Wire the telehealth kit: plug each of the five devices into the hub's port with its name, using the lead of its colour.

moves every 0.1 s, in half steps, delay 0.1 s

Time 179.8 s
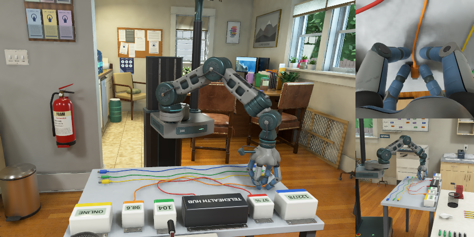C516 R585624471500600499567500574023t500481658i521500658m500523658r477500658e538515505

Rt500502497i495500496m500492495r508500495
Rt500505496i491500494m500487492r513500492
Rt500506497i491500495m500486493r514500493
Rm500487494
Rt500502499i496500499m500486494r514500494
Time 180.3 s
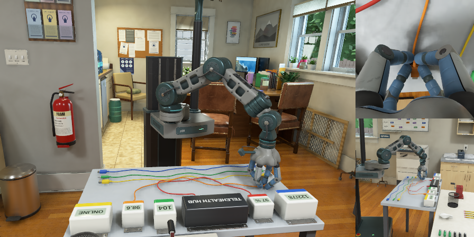C516 R585624471500600499567500574016t500487653i511500651m500521656r478500656e538515505

R500496500
R499488499
R497478500t500502500i498500499
R493474502m500485494r515500494
R492474500
R490478499t500502499i497500499r515500493
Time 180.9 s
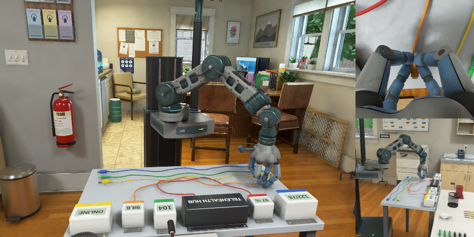C516 R584620471500600499567500574015t500487654i510500652m500521657r479500657e537513506

R493486499m500484493r516500493
Rt500502499
hold
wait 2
Rt500496502i506500503m500493497r507500497
Ri508500503m500495498r505500498
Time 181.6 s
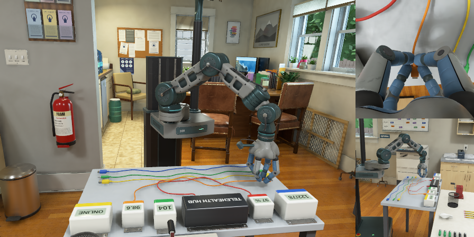C516 R583617471500600499567500574015t500487654i510500652m500521657r479500657e535511506

Rt500496502i507500503
Rt500502499i498500499m500489495r511500495
Rt500506497i490500495m500483492r517500492
Rt500506497
Ri494500497
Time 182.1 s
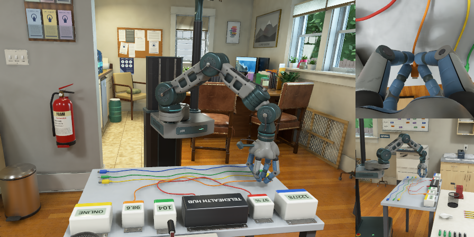C516 R583617471500600499567500574014t500488654i510500652m500521657r479500657e535511506

Rt500498501i502500501m500490495r510500495
Rt500495503i507500504m500495498r505500498
hold
Rt500499500i501500500m500491496r509500496
R499498501500502500500t500505497i493500496m500485493r515500493
R494494503499510499500t500506497i491500495m500483492r517500492
R489488503498518496500
